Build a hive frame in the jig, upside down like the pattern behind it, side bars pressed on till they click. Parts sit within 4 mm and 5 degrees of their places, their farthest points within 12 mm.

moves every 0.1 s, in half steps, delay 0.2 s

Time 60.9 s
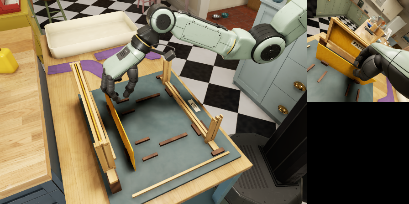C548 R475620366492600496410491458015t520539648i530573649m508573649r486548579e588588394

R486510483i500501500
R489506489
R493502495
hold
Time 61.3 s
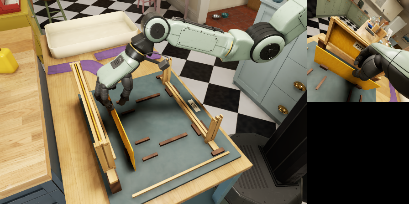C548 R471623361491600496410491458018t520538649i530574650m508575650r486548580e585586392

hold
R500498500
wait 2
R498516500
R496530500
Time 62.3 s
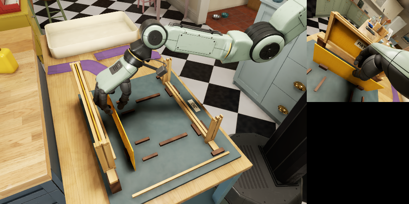C548 R470627361491600496410490458018t520538649i530575650m508575650r486548580e584585391

R500510500
hold
hold
Rt500502500i500499500m500499500
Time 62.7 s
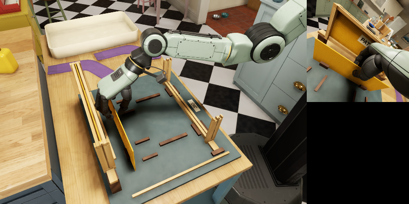C548 R469634360490599495410489458018t520538649i530575650m508575650r486548580e585586392

Rt500506500i500496500m500495500
Ri500496500
Rt500505500i500495500m500495500
Rt500505500i500495500m500495500
Rt500505500i500495500m500495500
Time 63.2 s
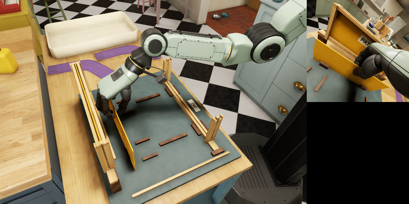C548 R469634360490599495410489458009t520543649i530571650m508570650r486548580e585586391

Rt500505500i500495500m500495500
Rt499500500i500495500m500499500
Rt500505498i500498499m500498499
Rt501512496i499496498m499495498r500500497
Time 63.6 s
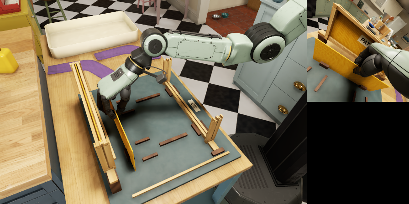C548 R469634360490599495410489458000t520546650i531566650m509566650r486548580e585586391

Rt502519493i498494497m499493496r500500496
Rt502519493i498493497m499492496
R500498502i498492497m499491496r500500496
R500486500
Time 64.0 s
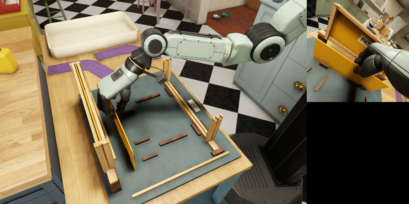C548 R469634360490599495410489458000t520548649i530565650m508565650r486548577e585586391

R500472500r500500497
R506462503r500501497
R511456507
R515462506r500501497
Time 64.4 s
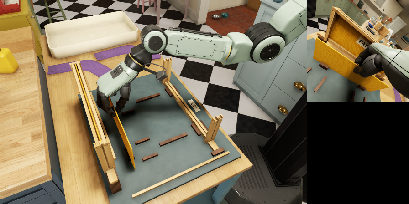C548 R470630361490599495410489458000t520548648i530565650m508565650r487549573e585586391

R515474506
R509488505m500492496r500501497
R502494502
hold
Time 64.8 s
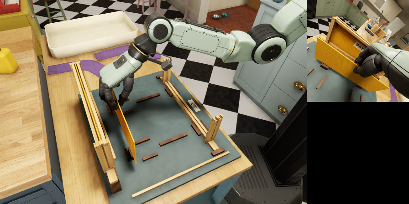C548 R473623362490599495410489458000t520548649i530565650m508565650r486550569e587587392

Rr500501499
Rr500498501
hold
hold
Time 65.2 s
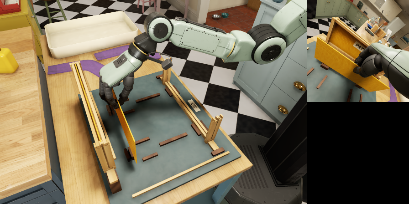C548 R473623362490599495410489458000t520548649i530565650m509565650r486551568e587587392

R500500500r500498501
hold
Rr500498501
hold
hold
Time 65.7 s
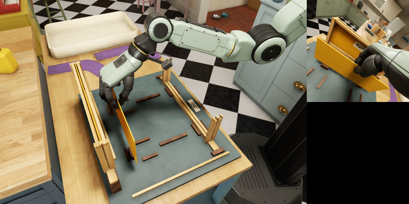C548 R473623362490599495410489458000t520548649i530565650m509565650r487547570e587587392

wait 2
R513492507
R528486513
R540480518500500502500
R549476523498500502500
R559470528497498506500
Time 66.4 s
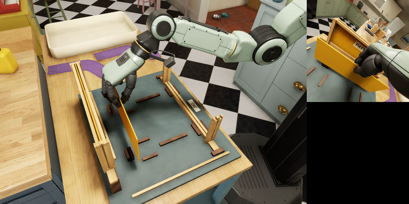C548 R475621363490599495410489458000t520548649i530565650m509565650r487546570e589589393

R570466531495498513500
R582464535494498515500
R591464540491498513500
R593464544493498511500
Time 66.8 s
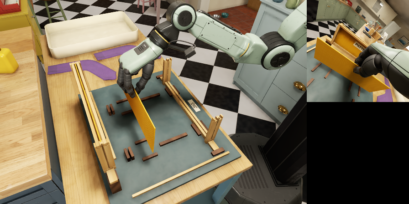C548 R486616368485599493411484458000t520548649i530565650m509565650r487546570e601597396

R591466544495498509500
R589468542497498506500
R585472539497498506500
R578474536498498504500
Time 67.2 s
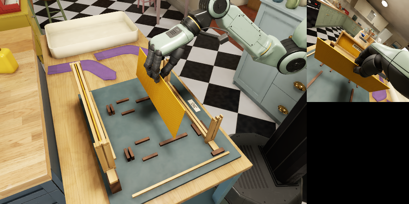C548 R505608377475596488414472458000t520548649i530565650m509565650r487546570e621604400

R572476534498498504500
R564480531
R557482528498500502500
R549486525498500502500
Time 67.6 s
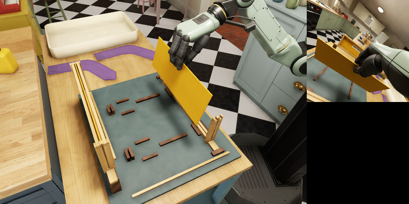C548 R525601386469594485416466457000t520548649i530565650m509565650r487546570e635607401

R543490521
R534494516498498500500
R526496513498498502500
R519502510
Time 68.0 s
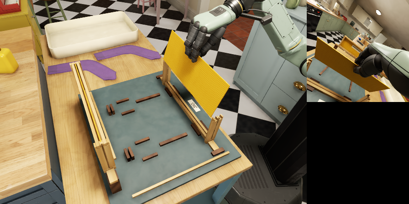C548 R537598391467593484417464458000t520548649i530565650m509565650r487546570e644608401

R513502507
hold
hold
R500502500
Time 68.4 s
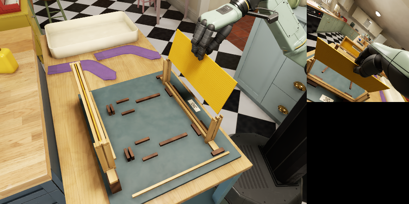C548 R541597393466593483418462458000t520548649i530565650m509565650r487546570e648608400

hold
hold
hold
R500504502498500502500
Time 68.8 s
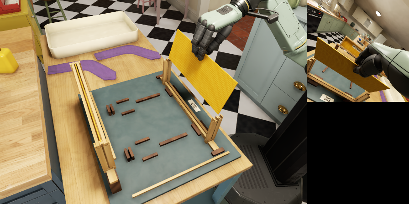C548 R541598394467593483417463458000t520548649i530565650m509565650r487546570e648608399

R500508502498500504500
R502508502
R502506500500500502500
R500504500
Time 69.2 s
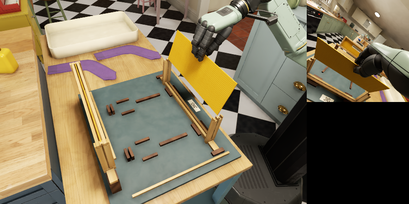C548 R541599394465592483418461458000t520548649i530565650m509565650r487546570e650608399

R500504500
R500504500500500498500
R500502500502500496500
R496498496503500492500
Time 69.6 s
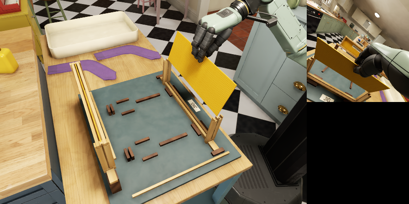C548 R541600394465592483418461458000t520548649i530565650m509565650r487546570e651608398

R491498495505500489500
R485498494507500487500
R483498492506500485500
R489496495505500489500
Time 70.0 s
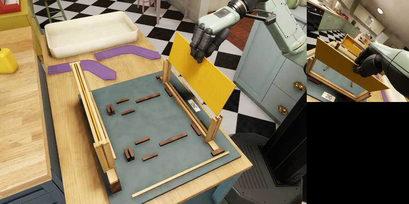C548 R540600393471595485416468457000t520548649i530565650m509565650r487546570e647608400

hold
R500498500
hold
hold
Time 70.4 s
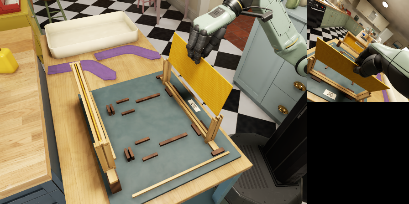C548 R539600393477597488414474456000t520548649i530565650m509565650r487546570e640608402

R492502497503500494500
R485502494507500487500
R481504490506500485500
R483506492506500485500
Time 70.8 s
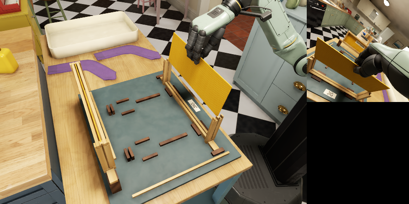C548 R538601392480597490413478456000t520548649i530565650m509565650r487546570e638607402

R487510493505500489500
R493516495503500494500
R498522498502500496500
R500528500
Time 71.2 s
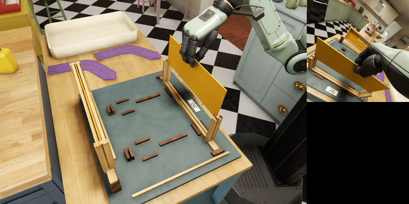C548 R534603391489599494412488455000t520548649i530565650m509565650r487546570e629606403

R500538500
R500546500
R500548500
R502550500
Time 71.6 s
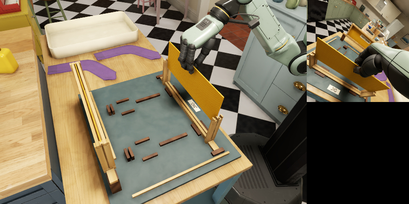C548 R534610391491599494411489455000t520548649i530565650m509565650r487546570e632607402

R502548500
R500544500
R500540500
R500534500
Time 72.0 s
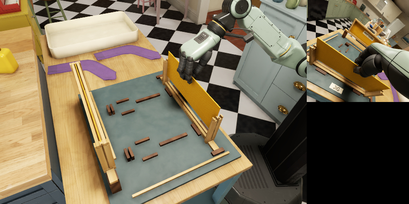C548 R534620390491599494411489455000t520548649i530565650m509565650r487546570e639607401

R500528500
R502522500
R502516500
R500512500
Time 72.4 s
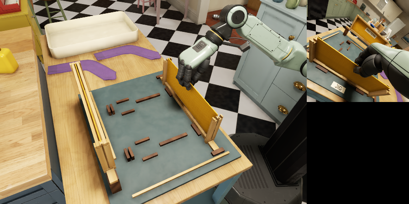C548 R534628390491599494411489455000t520548649i530565650m509565650r487546570e642608400

hold
hold
hold
Rt501509497i499496499m500496498
Rt500499500i500499500m500499500
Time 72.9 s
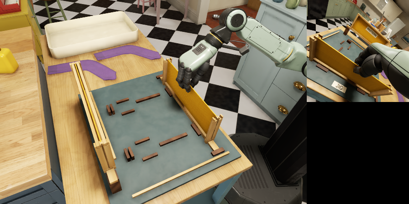C548 R534631390491599494411489455000t520548649i530565650m509565650r487546570e644608400

Ri500501500m500501500
hold
Rt500500499i500501500m500501500
Rt500499500i500501500m500501500
Rt500495500i500505500m500505500r500500501
Rt500493500i500506500m500507500r500501505
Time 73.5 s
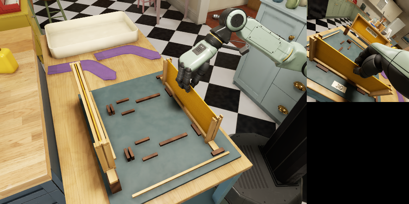C548 R534631390491599494411489455001t520546649i530567650m509566650r487546570e644608400

Rt500495500i500504500m500505500r500501506
Rr500501506
Rr500501505
Rm499500500
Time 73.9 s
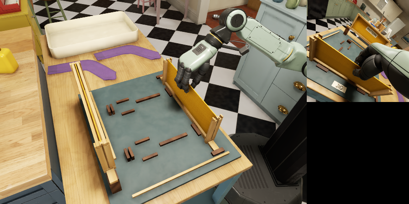C548 R534631390491599494411489455014t520540649i530572650m509573650r486547575e644608400

R500494500r500501502
R500482500
R500470500
R500460500
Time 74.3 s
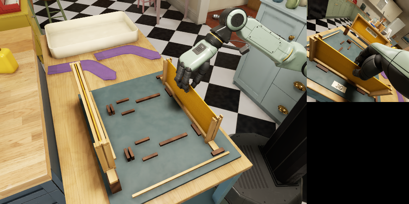C548 R534630390491599494411489455014t520540649i530572650m508573650r486548579e644608400

R500456500
R500462500
R500474500
hold
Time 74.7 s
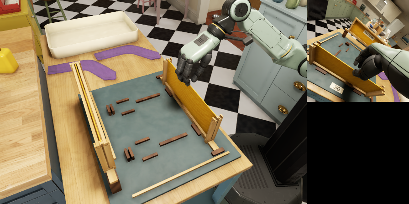C548 R534621391490599494411489455014t520540649i530572650m508573650r486548580e640608401

R500498500
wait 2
Rt500498501i501503501m500499499
Rt499488502i499516503m499492493
Rt499470503i498534503m499479471
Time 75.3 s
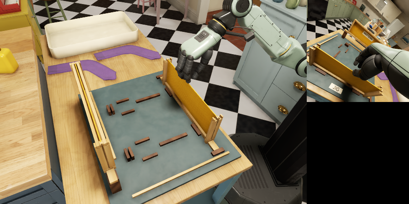C548 R534619391491599494411489455014t520540649i530572650m508573650r486548580e638607401

Rt500457500i494541499m500480453
Rt501462497i491534495m501491454
Rt501477495i493519495m501500474
Ri495508497m501500491
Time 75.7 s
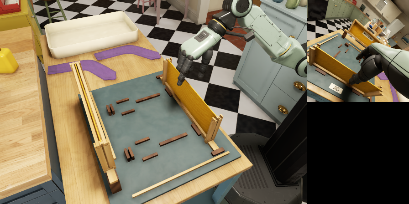C548 R534619391491599494411489455060t519502651i526613652m507550609r486548580e638607401

Ri498502499m500501495
hold
Rt500499500m500501498 B503500500
B510500500
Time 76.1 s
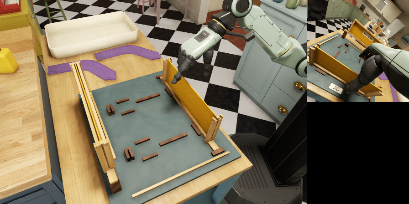C548 R534619391491599494411489455081t520488647i520624649m508552591r486548580e638607401

B515500500
B512500500
hold
hold
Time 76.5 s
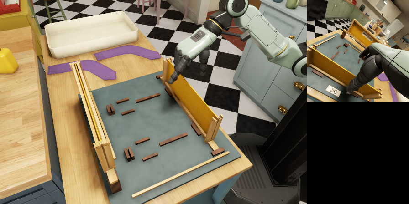C548 R530619390491599494411489455081t520487648i520623649m508552590r486548580e635607401

hold
hold
hold
hold
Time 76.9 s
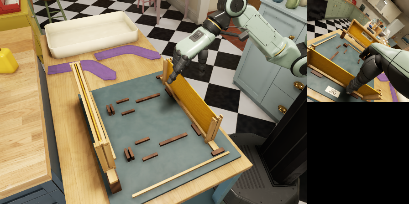C548 R530618390490599494411489455081t520487648i520623649m508552590r486548580e633607401

hold
hold
R483492496t500501501i500498501
R459490490t500505501i500497501
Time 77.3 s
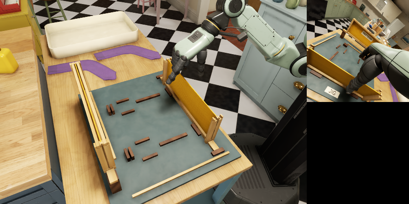C548 R529619390491599494411489455081t520487648i520623649m508552590r486548580e633607401

R434496485t500503501i500499500
R419508481t500506502i500495501m500500499r500500499
R413526479500502500500t500499500i499500500m500500499r500500501
R413544479t499500500m500501500r500500501
